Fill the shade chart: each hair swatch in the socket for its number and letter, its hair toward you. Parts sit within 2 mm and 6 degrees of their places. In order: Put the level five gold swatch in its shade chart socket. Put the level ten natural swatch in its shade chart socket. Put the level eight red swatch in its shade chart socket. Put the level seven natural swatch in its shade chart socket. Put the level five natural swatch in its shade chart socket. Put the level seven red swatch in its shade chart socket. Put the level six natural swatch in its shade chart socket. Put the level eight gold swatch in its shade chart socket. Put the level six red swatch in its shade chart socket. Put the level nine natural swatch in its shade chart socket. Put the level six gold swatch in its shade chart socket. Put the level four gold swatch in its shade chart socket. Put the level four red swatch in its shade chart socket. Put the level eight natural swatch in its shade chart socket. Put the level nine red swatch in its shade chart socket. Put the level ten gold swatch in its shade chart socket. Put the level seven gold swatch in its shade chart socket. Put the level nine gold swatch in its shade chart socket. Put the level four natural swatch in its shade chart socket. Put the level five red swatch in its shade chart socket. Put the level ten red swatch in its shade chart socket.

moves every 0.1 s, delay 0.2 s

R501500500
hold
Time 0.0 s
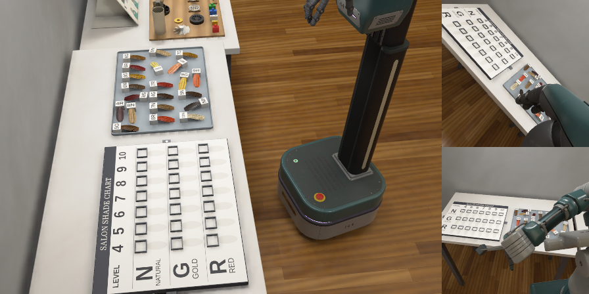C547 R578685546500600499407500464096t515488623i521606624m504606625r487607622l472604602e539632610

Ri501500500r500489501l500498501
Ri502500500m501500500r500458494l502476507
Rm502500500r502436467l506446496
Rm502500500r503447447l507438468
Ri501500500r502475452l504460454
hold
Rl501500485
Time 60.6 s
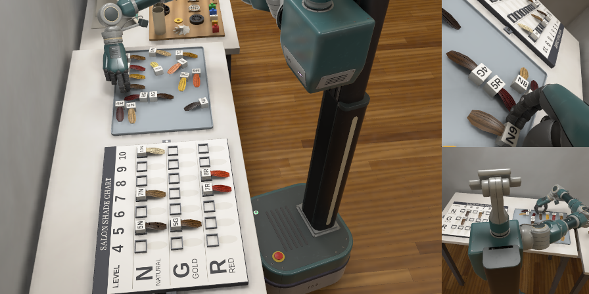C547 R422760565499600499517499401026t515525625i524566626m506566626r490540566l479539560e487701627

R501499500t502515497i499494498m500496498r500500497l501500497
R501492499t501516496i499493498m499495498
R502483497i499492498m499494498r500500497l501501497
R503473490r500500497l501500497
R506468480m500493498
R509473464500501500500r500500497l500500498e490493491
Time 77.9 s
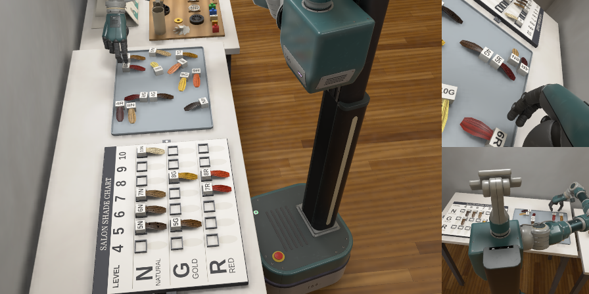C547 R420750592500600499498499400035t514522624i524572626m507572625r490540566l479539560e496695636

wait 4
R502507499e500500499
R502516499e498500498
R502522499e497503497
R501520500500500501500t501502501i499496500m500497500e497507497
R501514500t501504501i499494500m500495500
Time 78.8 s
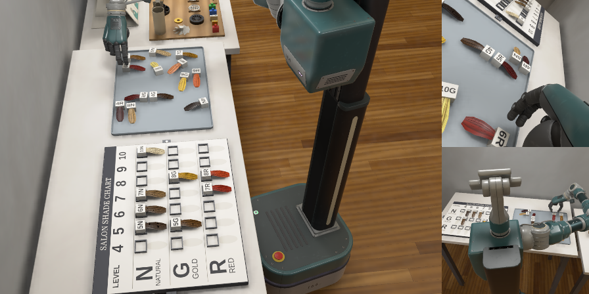C547 R420753592500600499498499400035t514522624i524572626m507572625r490540566l479539560e495695636

R501508500i500493500m500495500
Rt500506500i500493500m500495500
R502500499t500506500i500496500m500495500
Rt500503499i500497499m500499500
Rt501508498i499495499m500498499r500500499l500500499
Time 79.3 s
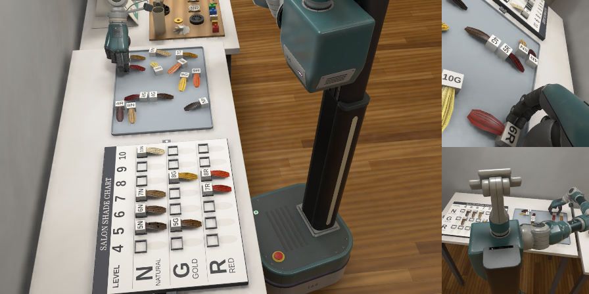C547 R420760592499600499498499400026t515526625i524566626m507567625r490540566l479539560e495697636

R501499500t501514496i499493498m499495498r500500497l500500497
R501492500t501517495i499491497m499493497
R502483498r500500497
R505473491t502516496i499490497m500492497r500500497l501501498
R510468481500499500500l501501498
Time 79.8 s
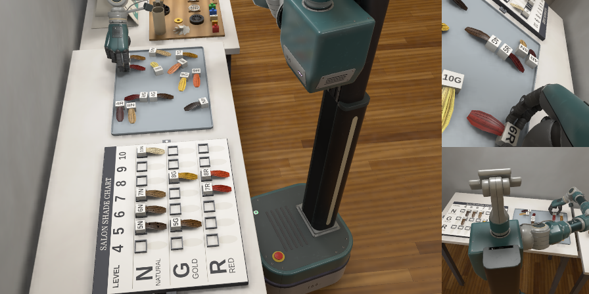C547 R420759592499600499498499400023t515527625i524565626m506566625r490540564l479539557e495697636

R518473466r500500497l501501498
R524483454r500500497l500500498
R528493447500499499500
R528497446i498491498r500501497l500500498
R528499445500499500500e495500496
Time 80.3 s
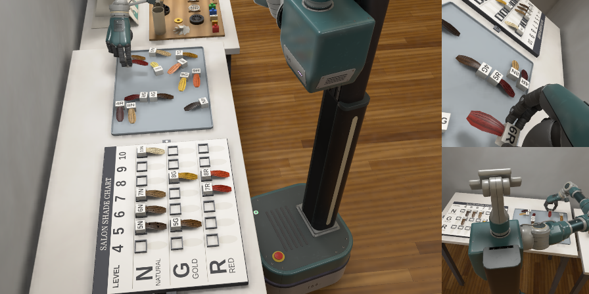C547 R426747580499600500499500400023t515527625i524564626m507565625r491540560l479540554e497694638

R529500446500499500500e491499493
R529499445r499501499l500501499
R528500446499499500500
R528499446499498500500
R529500446r500501499l500501499
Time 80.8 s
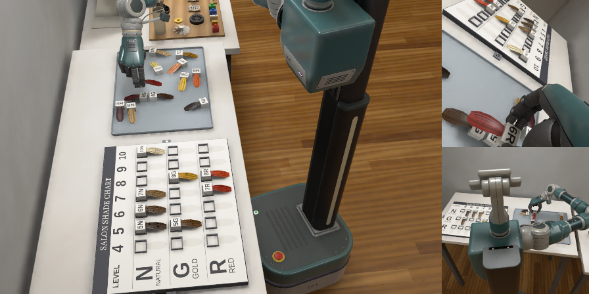C547 R439746552500600500501500400023t515527625i523565626m506565625r490541557l479540552e493694635

R528499445
R528500446500499500500e478504474
R528499446
R529499446500499501500
R529500446
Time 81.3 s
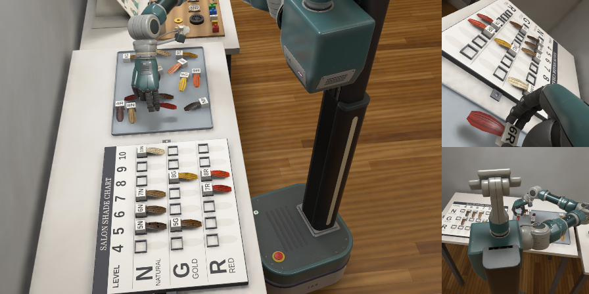C547 R453746525500600500503500400023t515527625i523565626m506565625r490542556l478542551e483698624

R528500446499499500500
R528500446e480505455
R528500446500499500500e481502451
R528499446e484503449
R528499446500499500500e487503447
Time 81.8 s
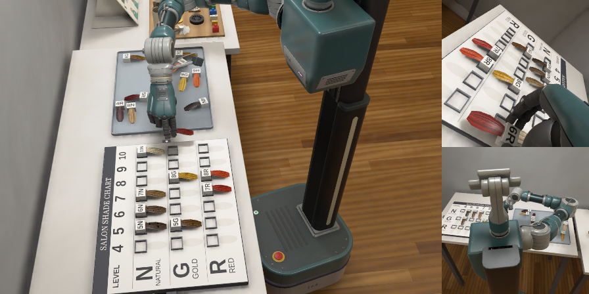C547 R467747497500600499505499400023t515527625i523565626m506565625r490542556l478542551e471701603

R528499446499499500500
R528500446499498501500
R529500446
R528501447
R527502448500499500500e506501445
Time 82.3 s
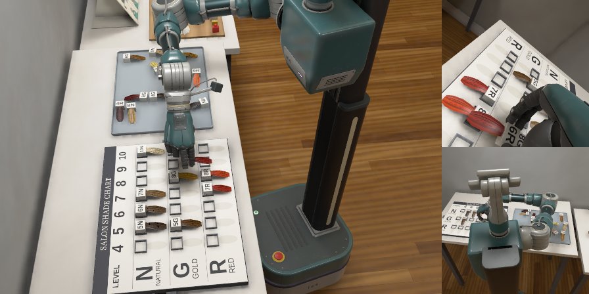C547 R480746469500600499507499400023t515527625i523565626m506565625r490542556l478542551e465702575

R525506452e509501450
R519511465
R512516480
R505512493
hold
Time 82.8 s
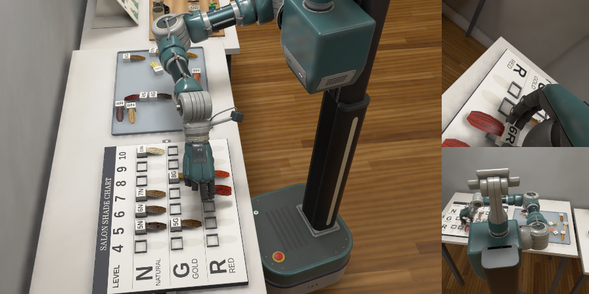C547 R493749445500600500509500400023t515527625i523565626m506565625r490542556l478542551e468703549

hold
hold
hold
hold
R501500500
hold
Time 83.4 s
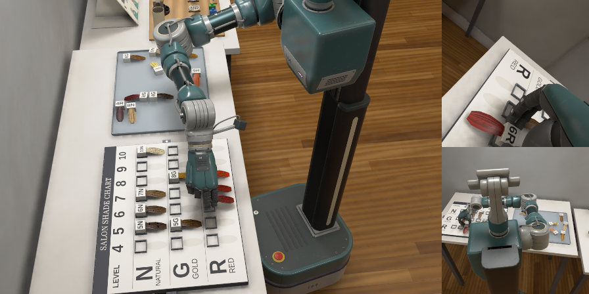C547 R494752443500600499509499400023t515527625i523565626m506565625r490542556l478542551e469705547

hold
R501504500499500499500
R501507499499501498500
R500509499
R501508499
R501507500
R502505500t502512497i499493498m500495498
R501504500t501504499i500498499m500498499
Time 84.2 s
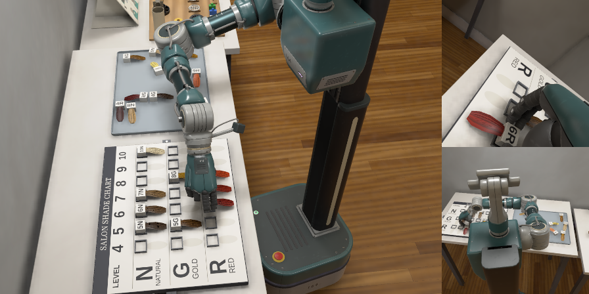C547 R494755443502600499508498400023t515527625i523565626m506565625r490542556l478542551e469708548

Rt500499500i500501500m500501500
R502501500t500499500
Rt500498500i500502500m500502500
Rt500498500i500503500m500503500
Rt500495500i500507500m500506500r500499502l500499501
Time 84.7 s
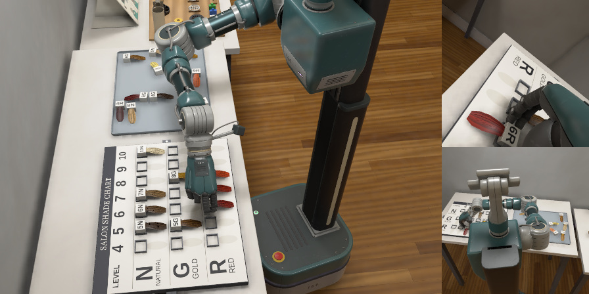C547 R494757443502600498508498400026t515525625i524566626m507566625r490542556l478542551e469709548

R501500500t500497500m500504500r500497503l500500503
Ri500503500r500498506l500499504
Rl501497504
R501496500t500501500i500499499r500500503l501498505
R501489500r500500502
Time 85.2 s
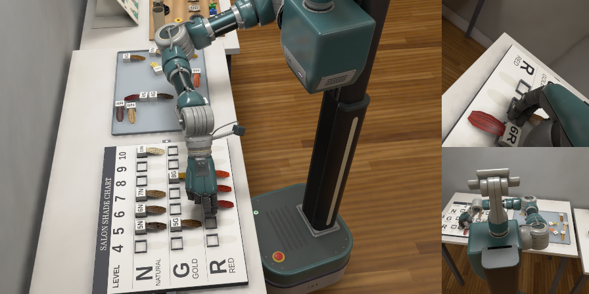C547 R494757443502600499508498400036t515521625i524573626m507571625r490540560l478541554e469709548

R499480506r500500502
R495475517r500500502l500500502
R490477532500501501500r500500502
R486486546500502500500r500500502
R484493554500502500500e492494555
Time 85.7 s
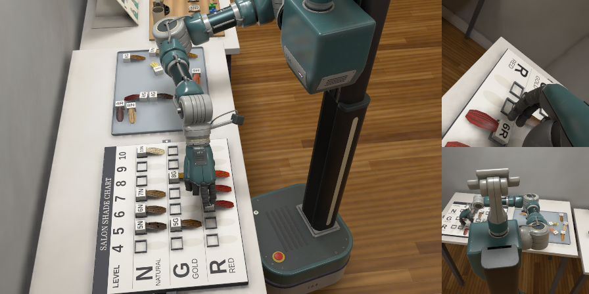C547 R492749447502600498508498400035t515522625i524572625m507571625r490540564l479539559e468706551

R483498557e496494559
R483499557501501500500
R484500556501502500500
R484500555
R484500555501502500500
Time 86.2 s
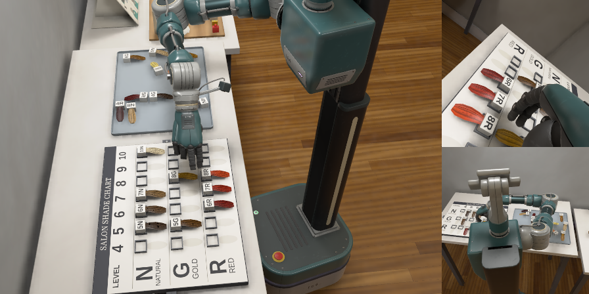C547 R483746475501600498505498400035t515522625i524572625m507571625r490540566l479539560e465702578

R483500556
R483500556501501500500
R483500556501501500500e526489554
R484500555500502500500e530488552
R484499555500502500500
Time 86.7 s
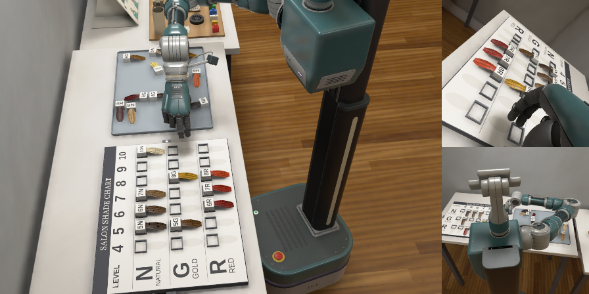C547 R474747504501600499502498400035t515522625i524572625m507571625r490540566l479539560e474700608

R484500556501502500500
R483499556
R483500556501501500500
R483500555500502500500
R483499555
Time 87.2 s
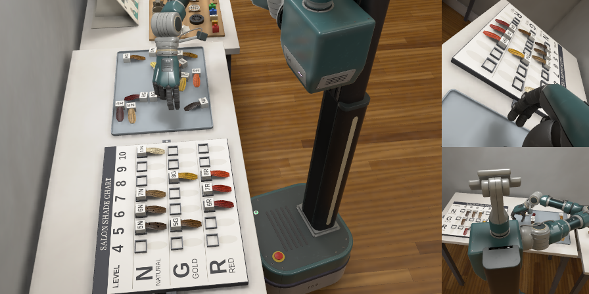C547 R466746533500600499499499400035t515522625i524572625m507571625r490540566l479539560e491695632

R483499556501502500500
R483499556
R483500556501501500500
R483500555500501501500
R483500555500502501500
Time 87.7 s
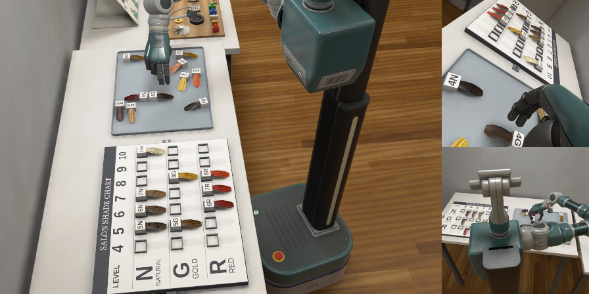C547 R457746562500600499496499400035t515522625i524572625m507571625r490540566l479539560e509689645

R483499556
R483499556501502500500
R483499556
R484500555501502500500
R484501553
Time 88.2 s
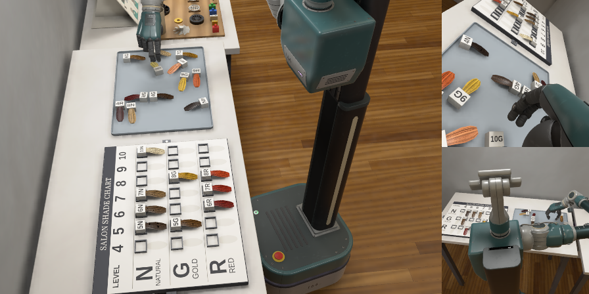C547 R447746591499600499493499400035t515522625i524572625m507571625r490540566l479539560e519685650

R487504544
R492510529501501500500
R497511514
R500506505
hold
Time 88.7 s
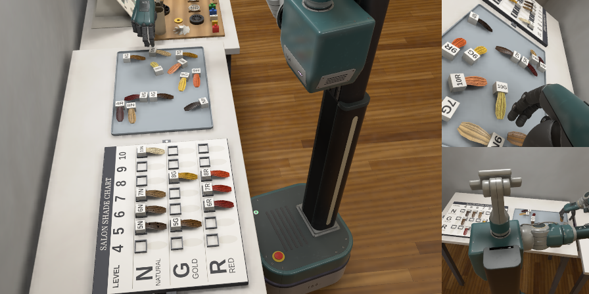C547 R441749613500600499491499400035t515522625i524572625m507571625r490540566l479539560e519685650

hold
R501499499
hold
hold
R501499498
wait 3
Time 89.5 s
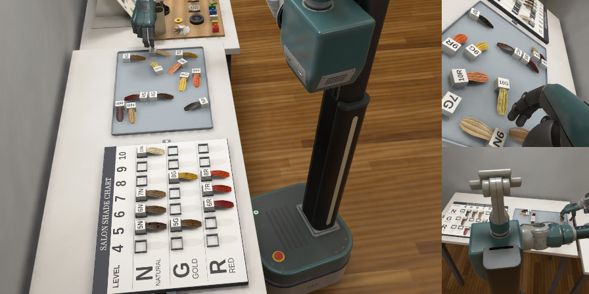C547 R440750614499600500491500400035t515522625i524572625m507571625r490540566l479539560e518685650

R501507500
R502516500
R502522500
R502520499t500504500i500498500m500497500
R501514499500499501500t500506500i500496500m500495500
R501508499t500506500
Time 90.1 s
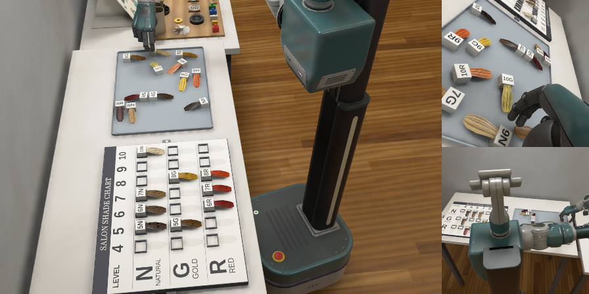C547 R440756614500600500490499400035t515522625i524572625m507571625r490540566l479539560e517686649

R501503500t500506500i500496500m500495500
Rt500500499i500496500m499500500
Ri500496500
Rt501505499i500499500m500498499
Rt501512497i500498499m500495498r500501498l500500498
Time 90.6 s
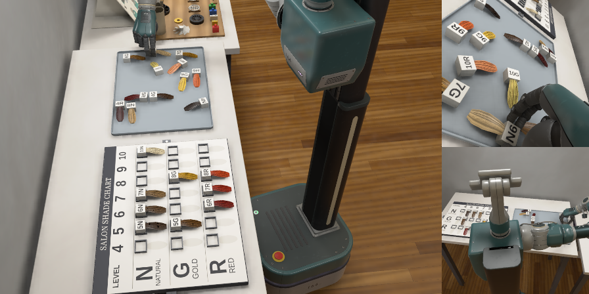C547 R440760614499600499491499400025t515527625i524567625m507567626r490540566l479539560e516687649

Rt502517497i499496499m500492498r500500497l501500497
R502499499t501516496i499494498
R502499499r500500497l501501497
Rt501514496m500492497r500500497
Rl500500498
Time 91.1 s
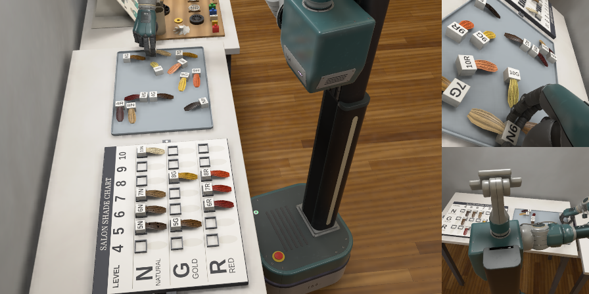C547 R440760614499600499491499400023t515529624i524567625m506567625r490540563l479539557e516687649

Rr500500497l500500498
hold
R502496499r500501497l500501498
R501489499
R501479496
R501470488r499501499l500501498
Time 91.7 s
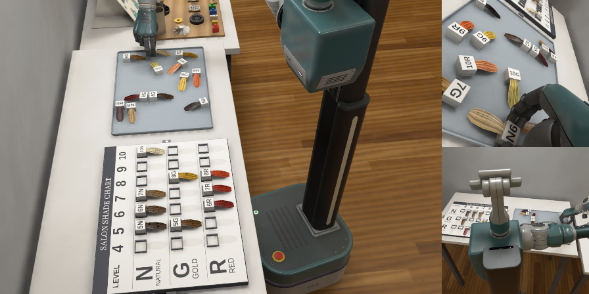C547 R440760614499600500491499400023t515529624i524567625m506567625r490540558l479540553e517687649

R503470474
R503477458500499500500
R503487446500498500500r500501499
R503494441500497500500
R504498440
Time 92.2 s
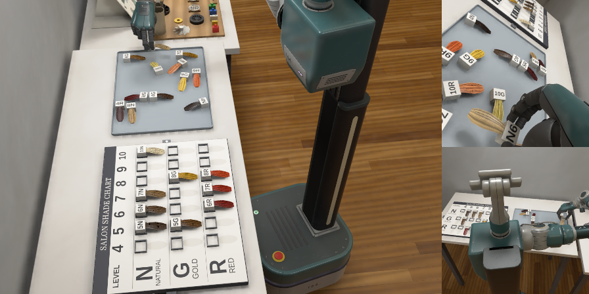C547 R441748605499600500492499400023t515529624i524567625m506567625r490542557l478542551e518685650

R504499441499498500500e478507489
R504499441499498500500e474506487
R504500441500497500500e472506484
R504500441500497500500
R504499442
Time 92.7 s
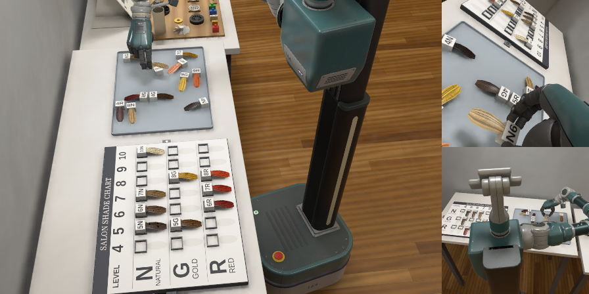C547 R442746575499600499496499400023t515529624i524567625m506567625r490542556l478542551e507689645

R504499442499498500500
R504500441500498501500
R504500441500498501500
R504500441500498500500e469504467
R504499442499498500500
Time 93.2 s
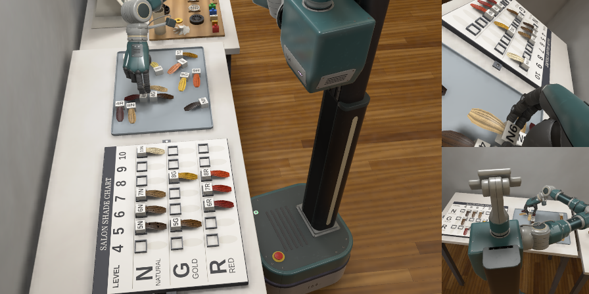C547 R443746545500600499500499400023t515529624i524567625m506567625r490542556l478542551e491694633

R504499441499498500500
R504500442500498501500
R504500441500498501500
R504499441500497500500e477501452
R504499441
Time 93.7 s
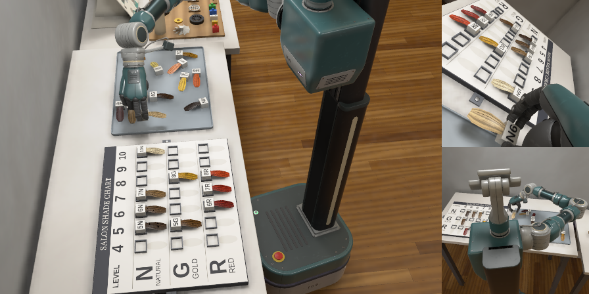C547 R444747515500600499504499400023t515529624i524567625m506567625r490542556l478542551e476697613

R503500443499498501500
R504503445499498501500
R504508455
R503514471500499500500
R502514487
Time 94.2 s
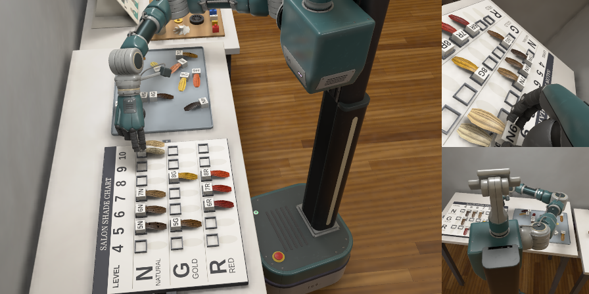C547 R445747486500600499508499400023t515529624i524567625m506567625r490542556l478542551e466698588

R501507496
hold
R501499500500500501500
hold
hold
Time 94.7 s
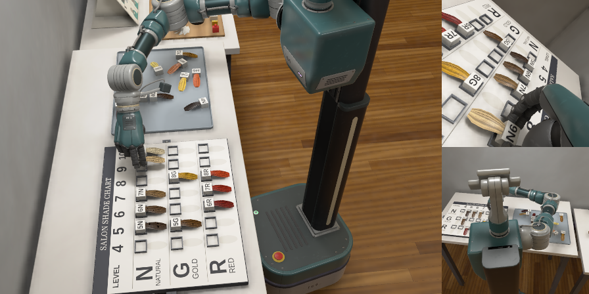C547 R446752478501600499509499400023t515529624i524567625m506567625r490542556l478542551e465701581

R501503500
R500507500
R500509500
R501508499
R502507499
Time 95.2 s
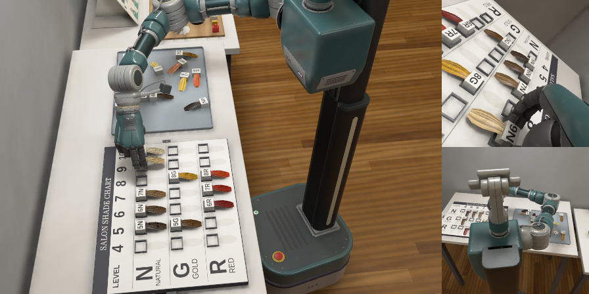C547 R445753478500600499509499400023t515529624i524567625m506567625r490542556l478542551e465702581

R502506499t500510498i500496499m499494498r500501500
R502504500t500503499i500498499m500498499r500501500e500499500
R501502500t500499500i500501500m500501500r500499500
Rt500499500r500499500
Rt500499500i500502500m500502500
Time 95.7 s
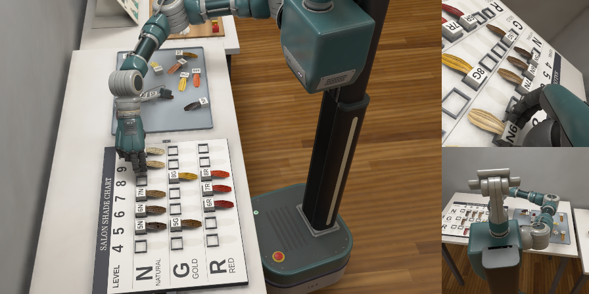C547 R445757478500600499509499400024t515528625i524567625m506567625r490543556l478542551e465703580

Rt500498500i500503500m500503500
Rt500496500i500504500m500504500
Rt500496500i500503500r500500501l500500501
Ri500501500r500500503l500499504
R502497499r500499504l500499503
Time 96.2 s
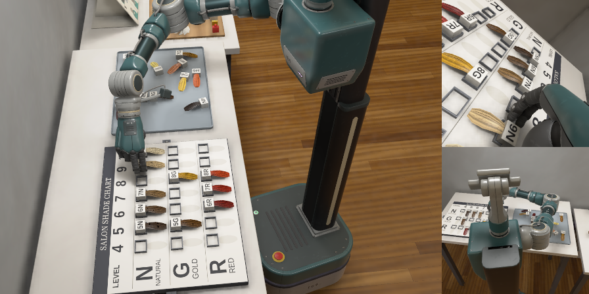C547 R445757478500600499509499400031t515525625i524571625m506571625r490542556l478542551e465703580

R502490499r500499507l501498505
R500482504l500499503
R498475515r500499504l500500503
R494476530r500500502l500500502
R492483544r500500502
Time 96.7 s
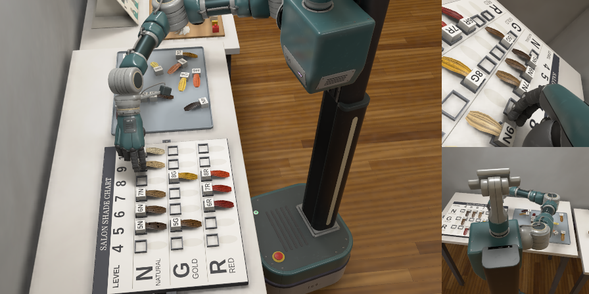C547 R445753478500600499509499400035t515522625i524572625m506572625r490541563l478540556e465701581

R490492554l501500501e510496543
R489497557l501500501e513497544
R488499557e516498543
R489500557e517499539
R489500557500499500500l500499501e518499536
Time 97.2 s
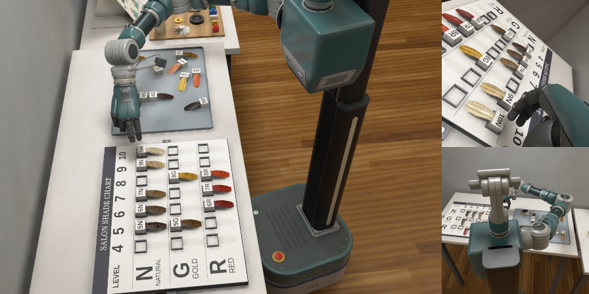C547 R441746501499600499509499400035t515522625i524572625m506572625r490541566l479540558e469698600

R489500557e520499535
R489500557e520497532
R489499558
R489499558
R488499557501499500500
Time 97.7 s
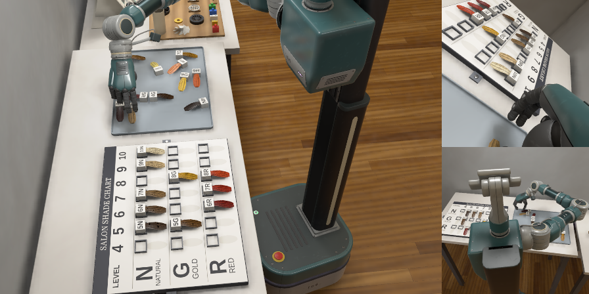C547 R434746530499600498510498400035t515522625i524572625m506572625r490541566l479539559e480697619

R488499557
R489499557
R489499558
R488499557e511495511
R488500557e508495508
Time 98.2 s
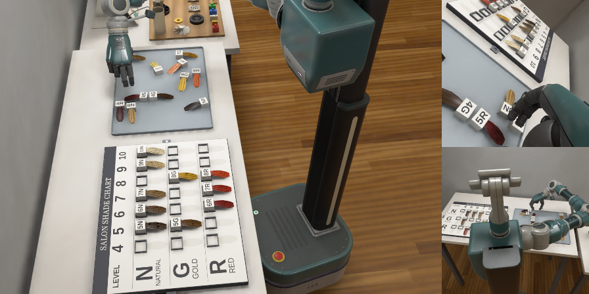C547 R428746560499600499511499401035t515522625i524572625m506572625r490540566l479539560e490695631

R489499557e506496506
R489499557501499500500e504498503
R489500555
R491503547
R494509533
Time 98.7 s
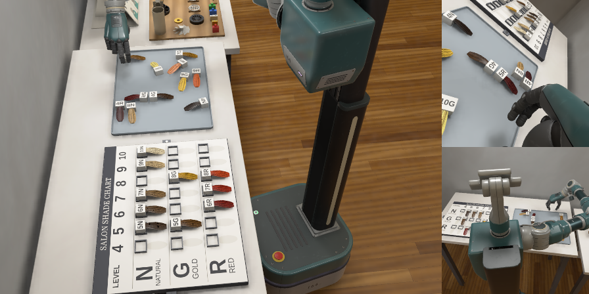C547 R422746590499600499511499401035t515522625i524572625m506572625r490540566l479539560e494693636

R497511518
R500507507
hold
hold
R502499499500500500500
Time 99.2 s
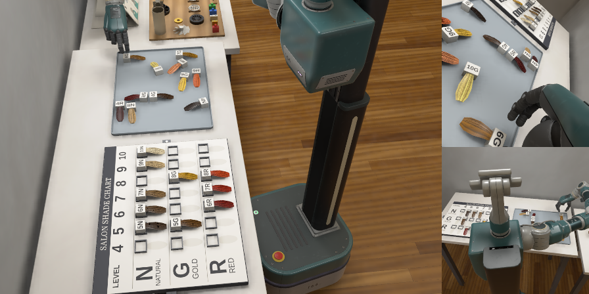C547 R418750606499600499511499401035t515522625i524572625m506572625r490540566l479539560e493694635

R501503499
R501511499
R501518499
R502520499
R502518499t500505500i500497501m500495500
R502512499
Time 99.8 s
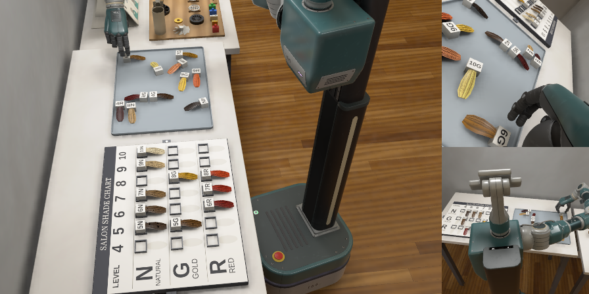C547 R418754606499600499511499401035t515522625i524572625m506572625r490540566l479539560e493696634

R502506499t500505500i500496500m500495500
R501501499t500505500i500494500m500495500
Rt500500499i500494500m500499500
Rt500501500i500499500m500499500
Rt500508498i499498498m500497498r500500499l500501499
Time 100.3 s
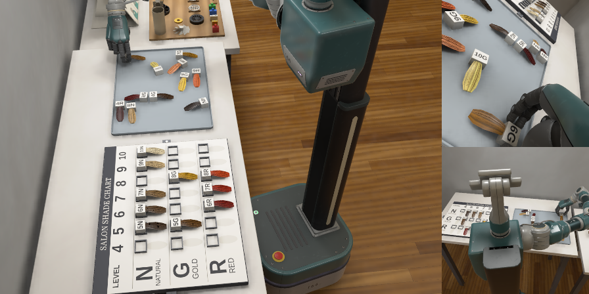C547 R418760606499600499511499401026t515527625i524568626m506567626r490540566l479539560e492698633

R502497499t501514497i499496498m500494498r500500497l501500497
R502490499t501516495i499494498m500493497
R502481496t501515496r500500497l501500497
R504471490i499493498r500500497l501500497
R509469479
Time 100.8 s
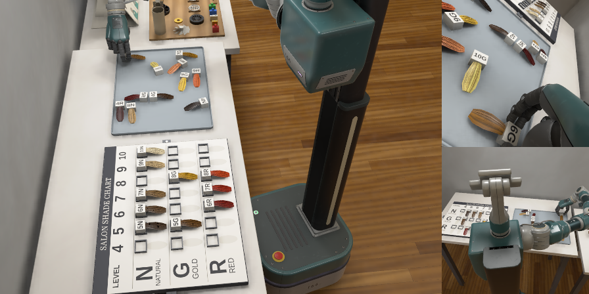C547 R418759606499600499511499401024t515528624i524567625m507567625r490540564l479539557e493697634

R514475463r500500497l500500498e505489506
R517486450r500500497l500500498
R519494444500501500500
R520498444r500501497l500501498
R520499444
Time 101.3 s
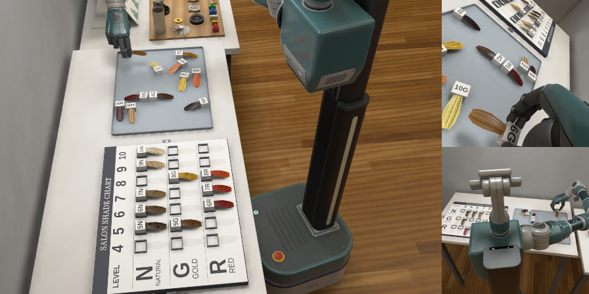C547 R423747592499600500512500401023t515528624i524567625m507566625r491540560l479539554e495693636

R520500444
R520500443m499493498r499501499l500501499
R520499444
R519499444e485501486
R519499444r500502499l500501500
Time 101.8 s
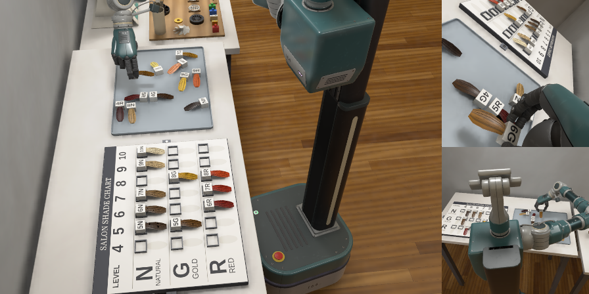C547 R432747563499600500511500401023t515528624i524567625m507566625r490541557l479540552e493695634

R519499444
R520500444
R519500444499501500500
R519500444
R520499444e479502468
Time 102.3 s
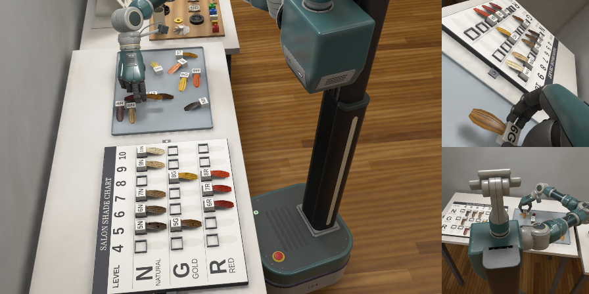C547 R441747535500600500511500401023t515528624i524567625m506566625r490543556l478542551e484696625

R520499444e479500465
R520499444e480502462
R520500445e481503458
R519500445e483502457
R519500444e485502454
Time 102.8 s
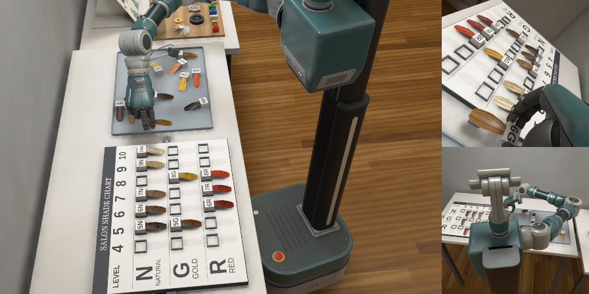C547 R450746506500600499510499401023t515528624i524567625m506566625r490543556l478542551e473698607

R519499444500501501500e487500451
R520499444
R519499444
R519500444
R519500445e500501447
